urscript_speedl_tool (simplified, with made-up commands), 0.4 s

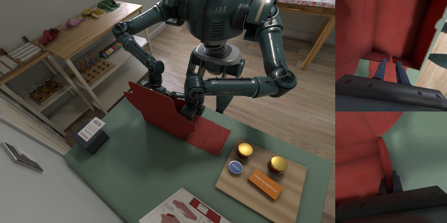R -170 671 540, -24 90 -36, -83 0 55, 10. L 22 622 413, -8 100 5, 55 0 83, 26. Base. Camera 704, -11 80 59, 99 14 0

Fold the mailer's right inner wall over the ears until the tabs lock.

right: speedl(in_tool([-0.015, 0.002, 0.030, -0.02, -0.01, -0.01]), a=5)
right: rq_move(198)
left: speedl(in_tool([0.000, 0.000, 0.000, 0.00, 0.00, 0.00]), a=5)
left: rq_move(188)
set_base([0.000, 0.000, 0.000])
